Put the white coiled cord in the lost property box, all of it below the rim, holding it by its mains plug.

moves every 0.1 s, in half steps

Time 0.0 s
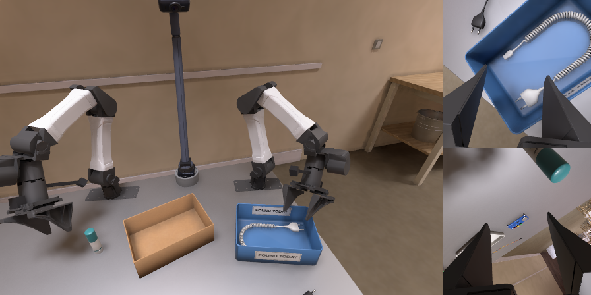C533 R383634349525582448590460481075 L549635362470578445440530574075

L500500500500500500472
L500500502505502495500
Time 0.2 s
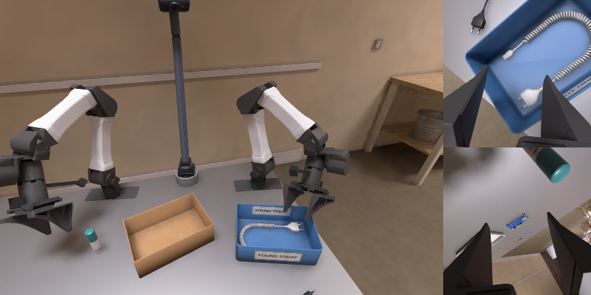C533 R383634349525582448590460481075 L549635362470578445441530575061

L499502504511506488500
L501502504518510480500
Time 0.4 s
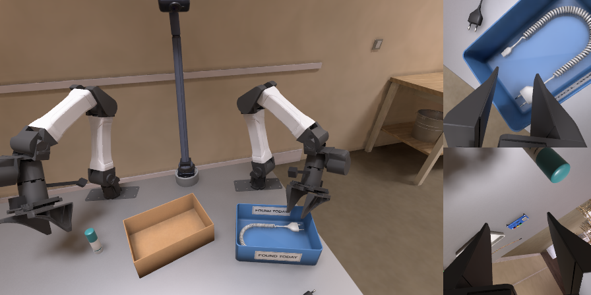C533 R383634349525582448590460481075 L548636363473582450444528578047

L501500504521514472500
L501500504524516471500
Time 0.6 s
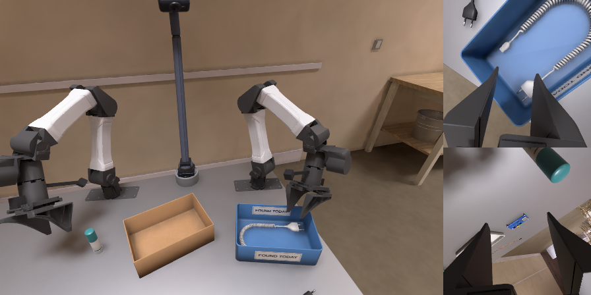C533 R383634349525582448590460481075 L548636364478588458451527583047

L503502505526516470500
L503502505526514470500
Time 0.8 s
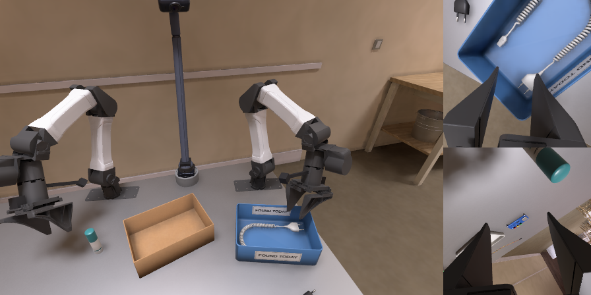C533 R383634349525582448590460481075 L549636364486593468458524588047

L501500504524514469500
L501500504524516471500
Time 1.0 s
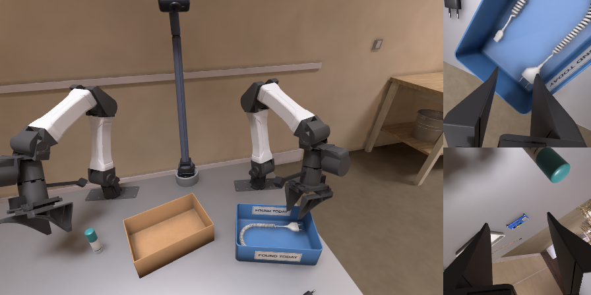C533 R383634349525582448590460481075 L548636365494597476465520592047

L503500505526516472500
L503500505526514472500
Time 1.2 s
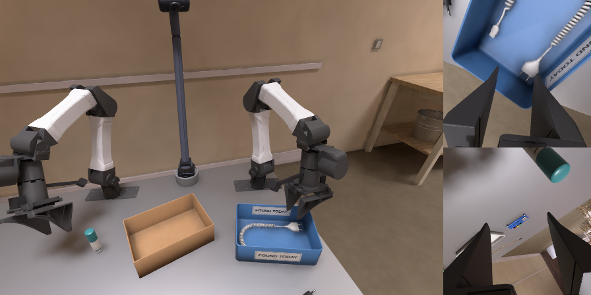C533 R383634349525582448590460481075 L549637366502599485472515595047

L501500504526514470500
L501498504524514469500
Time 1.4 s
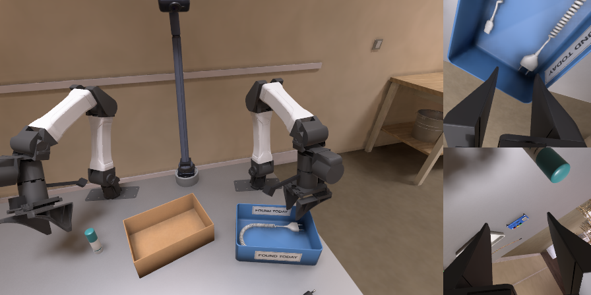C533 R383634349525582448590460481075 L549637367512599494478508597047

L503498503524514471500
L503498503526514472500
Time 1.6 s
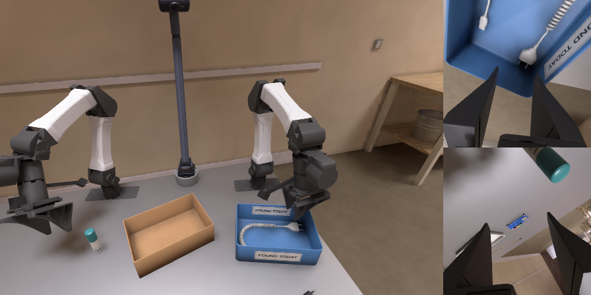C533 R383634349525582448590460481075 L549636367521598502484502599047

L503500503526514470500
L501498504524514469500
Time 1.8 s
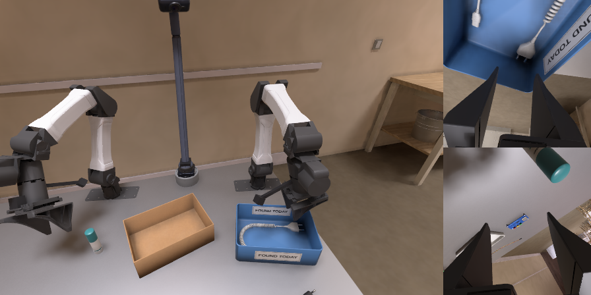C533 R383634349525582448590460481075 L549637368532594509489494599047

L501498504524514471500
L501498502521514474500
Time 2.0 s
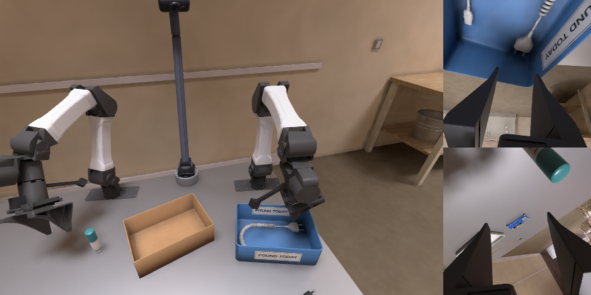C533 R383634349525582448590460481075 L549636368541590515493486599047

L502498500518510480500
L502498500510506486500
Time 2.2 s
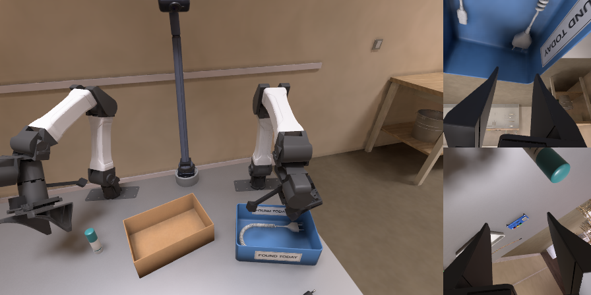C533 R383634349525582448590460481075 L549636369547586519495481598047

hold
L500500498501502496500
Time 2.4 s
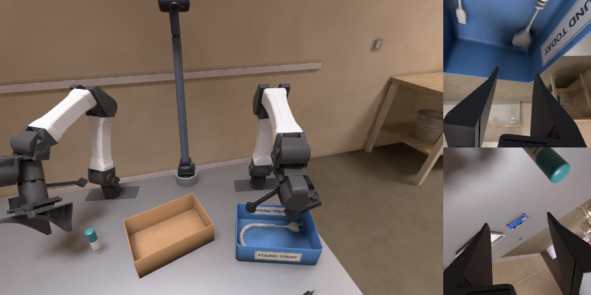C533 R383634349525582448590460481075 L549636369548586519496481598047

hold
hold
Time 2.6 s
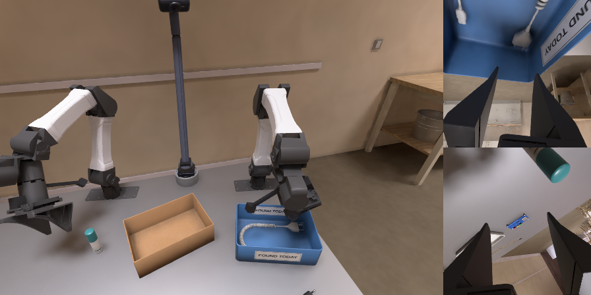C533 R383634349525582448590460481075 L549636369549585519496481598047

L512514503504500499500
L527536509511502499500
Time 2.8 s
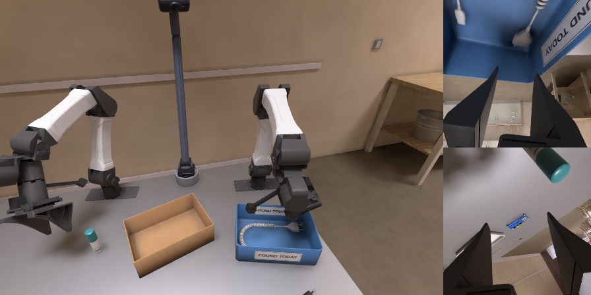C533 R383634349525582448590460481075 L551638369549585520497480598047

L537560516515502498500
L543574519515502498500
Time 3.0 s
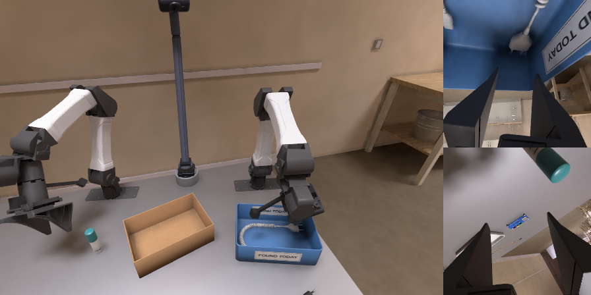C533 R383634349525582448590460481075 L554644370550583524497474597047

L536572520511502497500
L527562517
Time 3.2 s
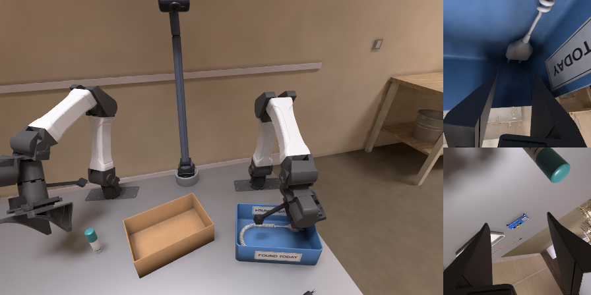C533 R383634349525582448590460481075 L558651372551582526497472596047

L517550513
L511540507502502500500
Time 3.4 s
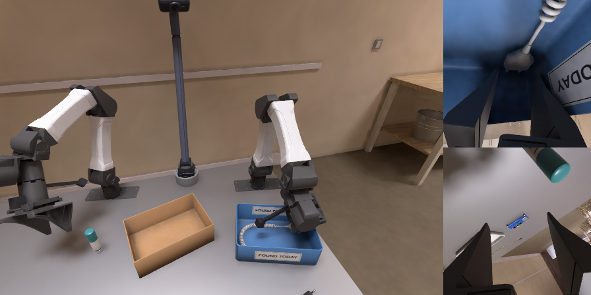C533 R383634349525582448590460481075 L559656373551582526497472596047

L505528505
L503518505
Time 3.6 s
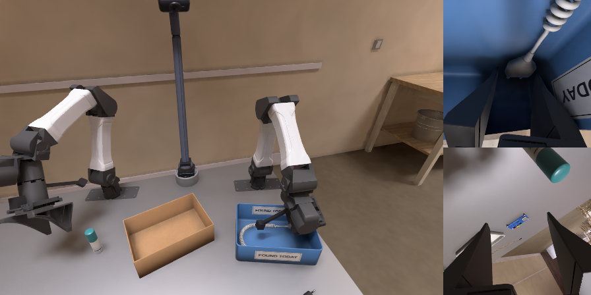C533 R383634349525582448590460481075 L559658373551582525498472596047

L502512500498502500500
L500512494492506500500
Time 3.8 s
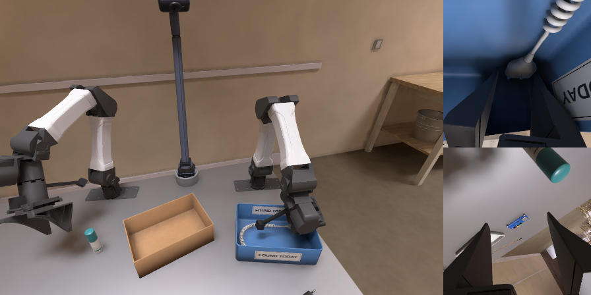C533 R383634349525582448590460481075 L559658372551583523499473596047

L499512489485508500500
L500514485481510501500
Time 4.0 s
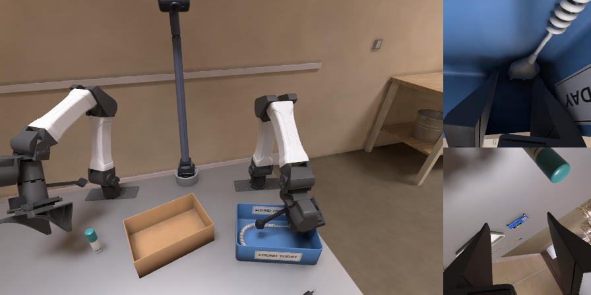C533 R383634349525582448590460481075 L559658371552584517502479598047

L497512487483508502500
hold
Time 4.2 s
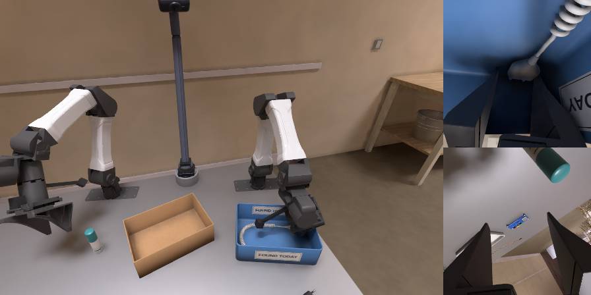C533 R383634349525582448590460481075 L559659370552584512505483598047

hold
L497506497499500504460
L497506497499502504460
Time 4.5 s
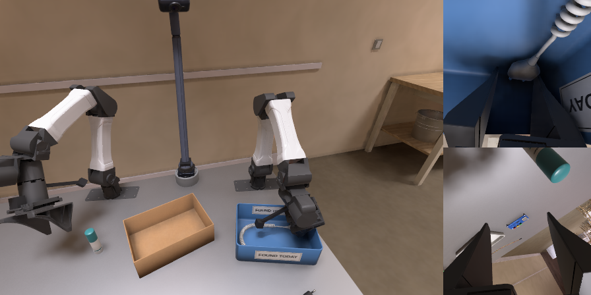C533 R383634349525582448590460481075 L559659370552584512504483599047

L495504497500502502460
hold
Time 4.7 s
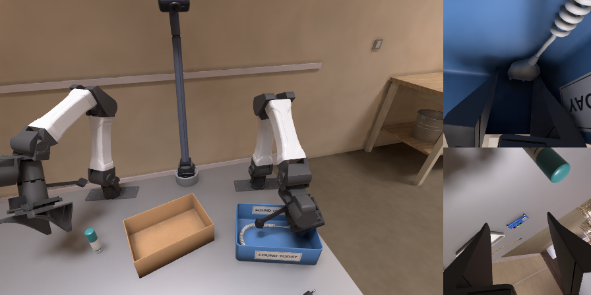C533 R383634349525582448590460481075 L559659370552584512505483598047

hold
hold
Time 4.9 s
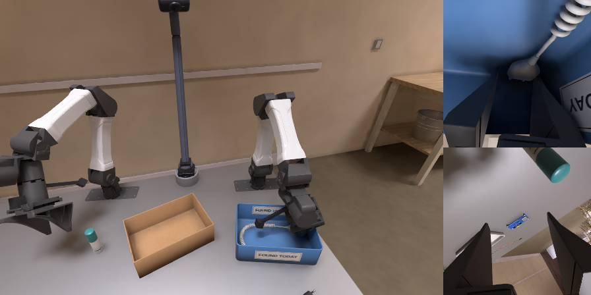C533 R383634349525582448590460481075 L559659370552584512505483598036

L496506499499500504464
hold
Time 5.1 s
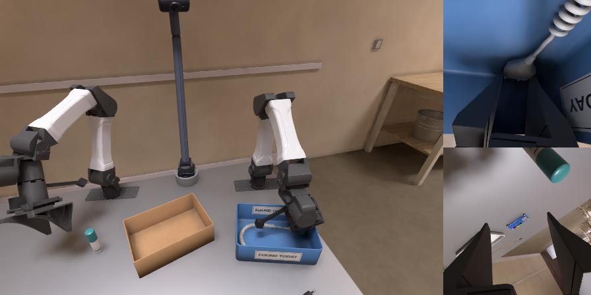C533 R383634349525582448590460481075 L559659370552584512505483598034

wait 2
L492482492493506502500
L490454483489512501500
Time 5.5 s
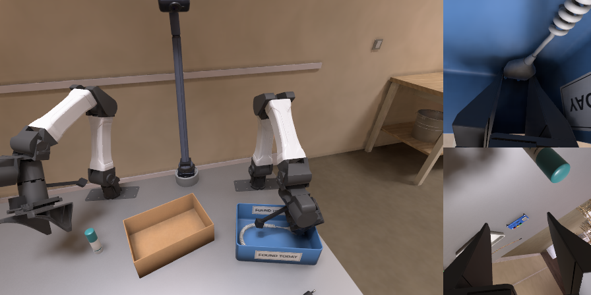C533 R383634349525582448590460481075 L559658370552585510506484599034

L490424473484518498500
L491406463480522499500
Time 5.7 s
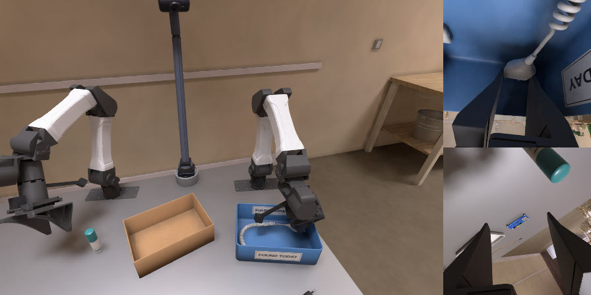C533 R383634349525582448590460481075 L558652368554584503512489599034

L491394463478526498500
L492388465476528496500
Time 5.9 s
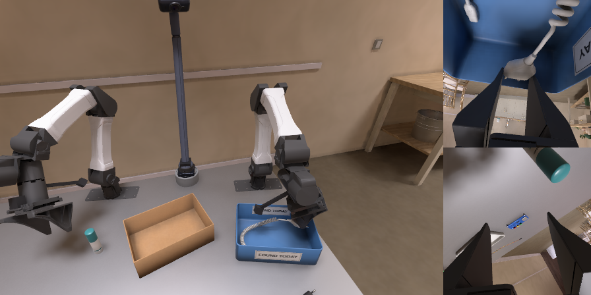C533 R383634349525582448590460481075 L558641364554584492520496598034

L491386469477530494500
L493384471477530494500
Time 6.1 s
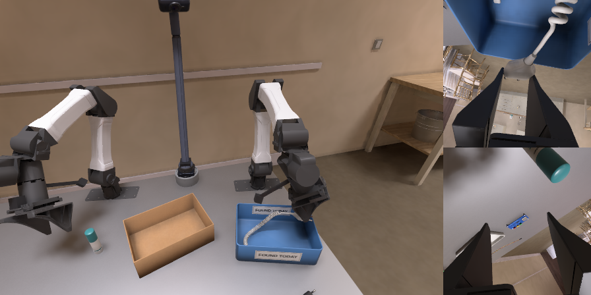C533 R383634349525582448590460481075 L557630360554581480530504595034

L490386473477530494500
L489384472474532496500
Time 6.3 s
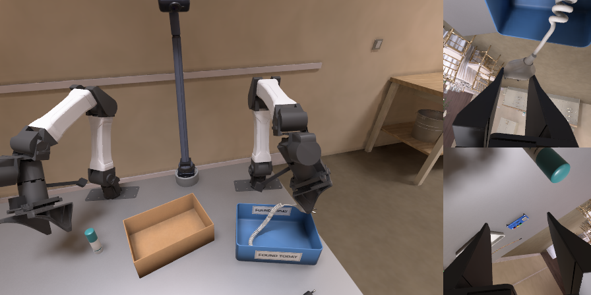C533 R383634349525582448590460481075 L556620357553578468540510591034

L489384472474532496500
L490384475474532496500
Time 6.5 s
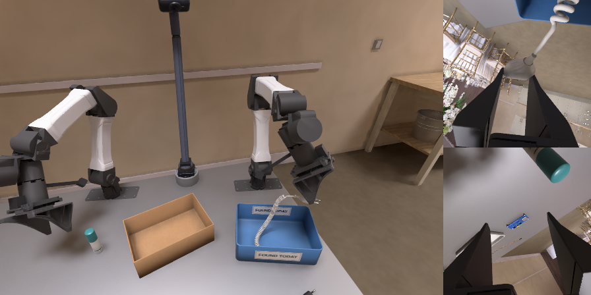C533 R383634349525582448590460481075 L555608354550574455550518585034

L490386473475532494500
L490382473475532494500
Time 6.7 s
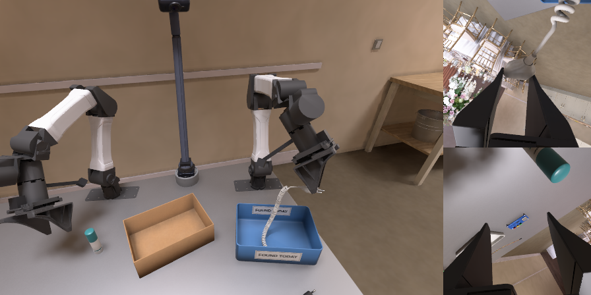C533 R383634349525582448590460481075 L554598351546569444559523577034

L490380473473532493500
L492384475473530493500
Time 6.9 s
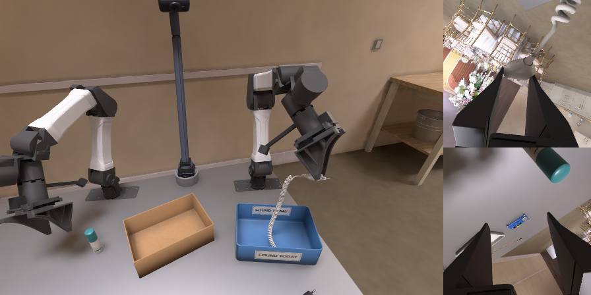C533 R383634349525582448590460481075 L553586349541562433567528568034

L488386474473530493500
L485388471471528493500
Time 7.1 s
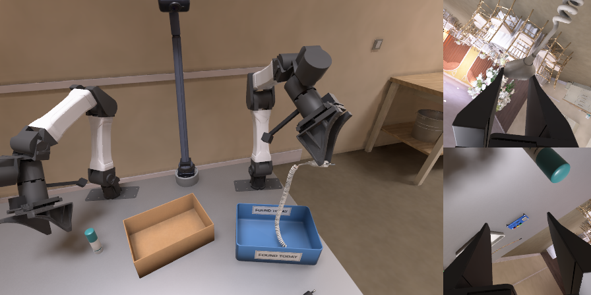C533 R383634349525582448590460481075 L552575346535555424575532558034

L486392474469526492500
L487390478467526492500
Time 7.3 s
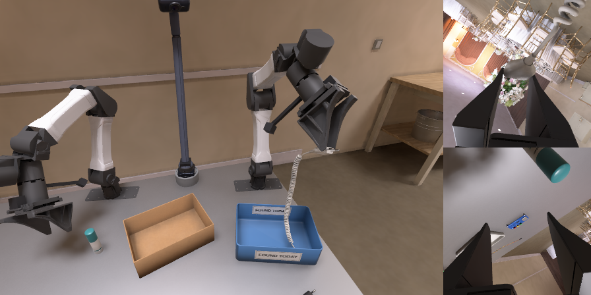C533 R383634349525582448590460481075 L551565344529547416580535548034

L487388484466526489500
L485388488466522489500
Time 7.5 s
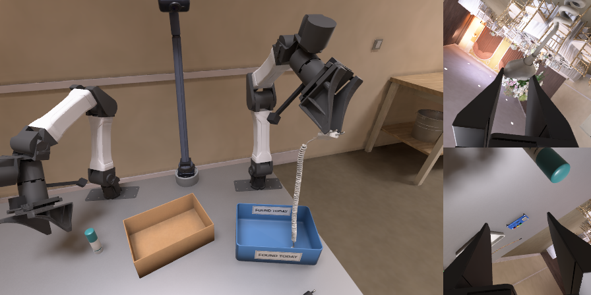C533 R383634349525582448590460481075 L550554342523537410585537536034

L482390489464520487500
L478390490462518486500
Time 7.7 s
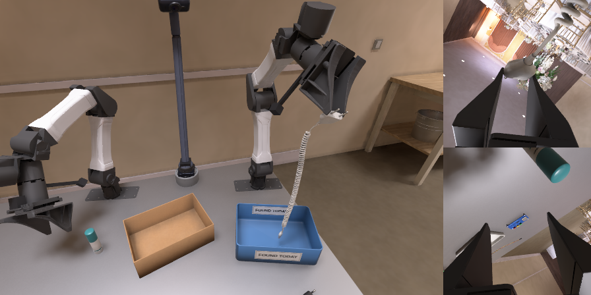C533 R383634349525582448590460481075 L548544341518526405589537527034

L472398495460516488500
L467404502460514488500
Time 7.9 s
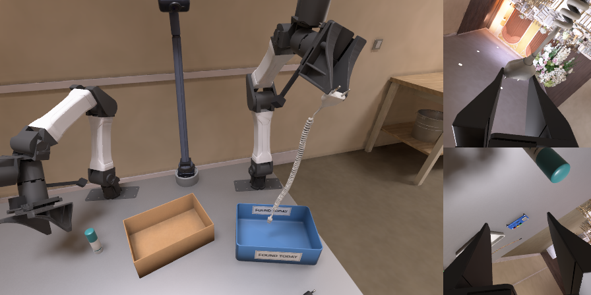C533 R383634349525582448590460481075 L546535341513513402592536517034

L447414507462516486500
L427420512462520486500
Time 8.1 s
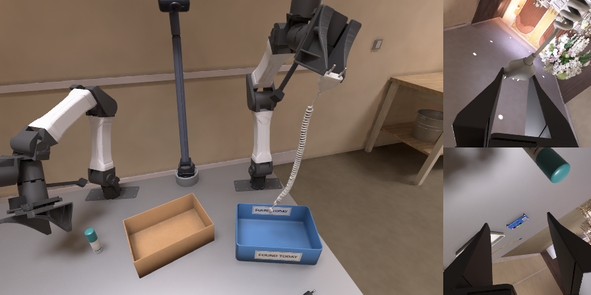C533 R383634349525582448590460481075 L541527341509501400594533508034

L409436518466526487500
L396452521472528489500
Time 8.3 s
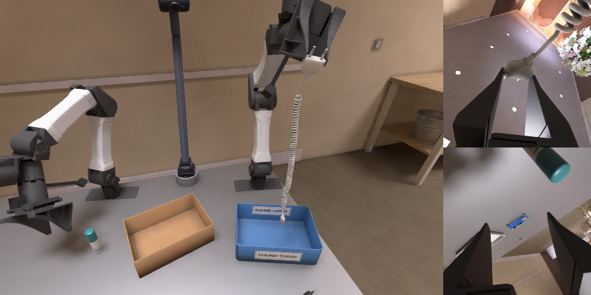C533 R383634349525582448590460481075 L532522342499490401595529496034

L387468523478530490500
L381478523482530491500
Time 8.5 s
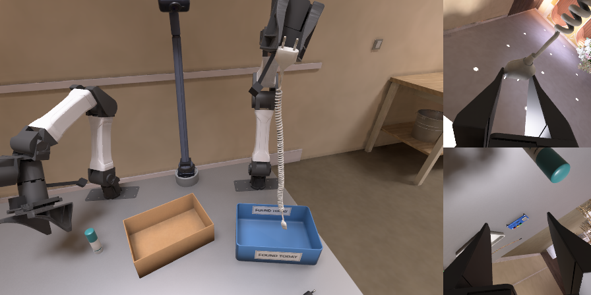C533 R383634349525582448590460481075 L520519344487483402595526483034

L381486523486530490500
L383490522488528491500
